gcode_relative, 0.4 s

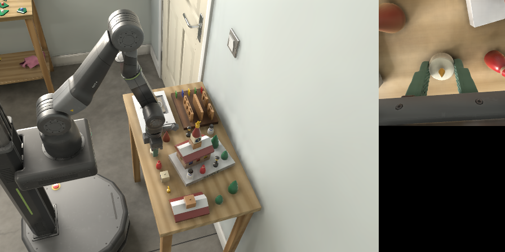R 417 -70 19, 0 0 -100, 0 -100 0, 35. Base. Camera 210 -938 1273, 24 59 -77, 95 -30 7

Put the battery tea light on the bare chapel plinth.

G91 G1 X2.5 Y7.5 Z16.5 A0.0 B0.1 C0.0 S30.0
